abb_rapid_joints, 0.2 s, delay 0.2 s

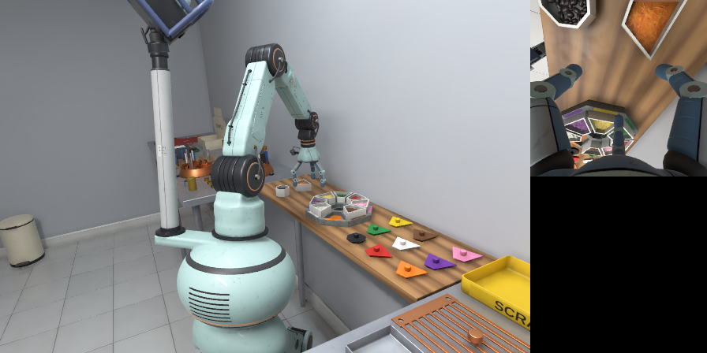R joints 11 20 108 2 43 46, 436 -88 68, 0 -1 -100, 53 -85 1, 113, tips 0 -64 147, 56 32 147, -56 33 147. Torso joints 217. Camera -854 -420 512, 88 36 -29, 36 -93 -9
MoveAbsJ [10.8,19.7,107.6,2.2,42.8,45.8], vmax, fine, tool0;
g_MoveTo 113.2;
Set_thumb [0.0,-64.4,146.6];
Set_index [55.9,32.3,146.5];
Set_middle [-56.0,32.5,146.7];
Set_torso [217.1];

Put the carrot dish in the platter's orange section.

MoveAbsJ [5.4,28.4,91.3,1.2,49.9,44.6], vmax, fine, tool0;
g_MoveTo 113.1;
Set_thumb [0.0,-64.5,146.5];
Set_index [55.4,32.5,146.2];
Set_middle [-55.5,32.6,146.4];
